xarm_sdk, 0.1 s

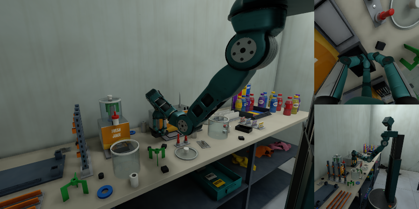R 520 -131 69, -9 6 -99, -15 99 8, 0, tips 0 -7 152, 9 5 153, -6 4 151. Base. Camera 1 501 452, 63 -73 -24, -76 -65 -4
arm.set_servo_cartesian([519.6, -131.1, 69.0, 175.6, -4.4, -170.8])
arm.set_gripper_position(0)
arm.move_thumb(0.0, -7.1, 151.8)
arm.move_index(9.2, 5.3, 152.8)
arm.move_middle(-6.2, 3.6, 151.5)
base.move(0.0, 0.0, 0.0)

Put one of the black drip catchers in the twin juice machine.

arm.set_servo_cartesian([502.2, -177.8, 67.8, 177.9, -3.3, -171.4])
arm.set_gripper_position(19)
arm.move_thumb(1.0, 5.9, 143.7)
arm.move_index(-10.8, -7.7, 138.7)
arm.move_middle(10.8, -4.4, 139.5)
